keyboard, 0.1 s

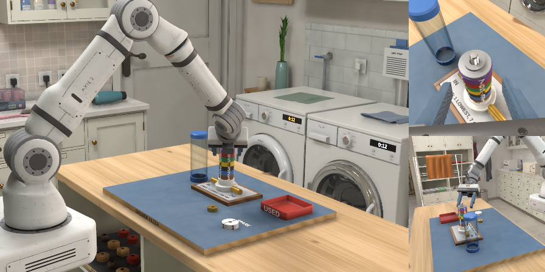R 70 519 1840, 1 65 76, 100 0 -1, 62. Camera 683, 0 25 97, 100 -1 0

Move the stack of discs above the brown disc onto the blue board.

> f13 w7
